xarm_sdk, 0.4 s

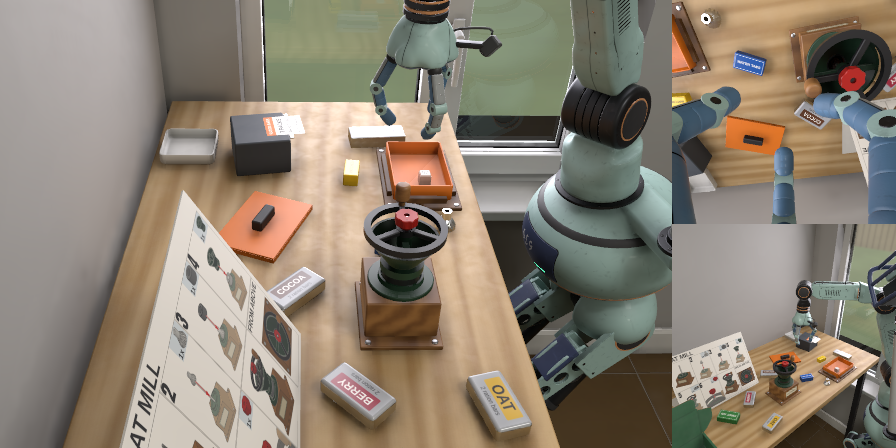R 398 184 300, -1 -1 -100, 78 63 -1, 62, tips 0 -47 147, 31 18 147, -31 18 147. Base. Camera 725 1061 792, -19 -78 -59, -98 22 3
arm.set_servo_cartesian([398.3, 183.8, 300.1, -179.4, 0.0, 129.1])
arm.set_gripper_position(372)
arm.move_thumb(0.0, -46.7, 146.7)
arm.move_index(30.6, 17.7, 146.9)
arm.move_middle(-30.6, 17.7, 146.9)
base.move(0.0, 0.0, 0.0)

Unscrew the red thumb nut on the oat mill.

arm.set_servo_cartesian([416.5, 234.2, 282.9, -179.5, -0.3, 112.0])
arm.set_gripper_position(254)
arm.move_thumb(0.0, -36.1, 145.8)
arm.move_index(22.1, 12.1, 144.9)
arm.move_middle(-22.0, 12.2, 144.9)
base.move(0.0, 0.1, 0.0)
